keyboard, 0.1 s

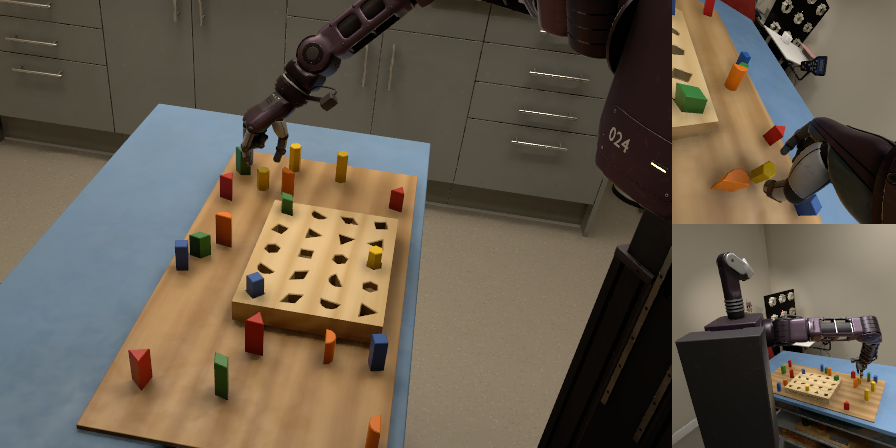R -79 605 1045, 0 100 0, -93 0 -37, 23, tips 13 14 104, 13 64 105, 5 37 62, -9 34 55, -18 33 49. Base. Camera 675, 5 58 82, 100 -8 0

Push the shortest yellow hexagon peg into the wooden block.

> s1
